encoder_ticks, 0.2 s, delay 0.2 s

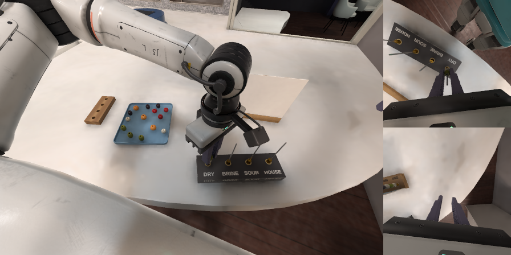R joints -66 147 60 42 115 -94 -162, 599 -395 177, 0 0 -100, -24 -97 0, 30. L joints 108 22 -101 117 -77 79 -27, 340 43 79, 0 0 -100, -87 49 0, 18. Torso joints 399. Base. Head 20 51. Camera 142 26 443, 60 22 -77, 34 -94 0
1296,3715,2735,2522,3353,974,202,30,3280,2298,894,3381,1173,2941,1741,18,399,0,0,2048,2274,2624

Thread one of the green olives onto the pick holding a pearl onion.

1296,3715,2735,2522,3353,974,202,30,3278,2299,894,3379,1175,2942,1738,33,399,0,0,2048,2274,2624
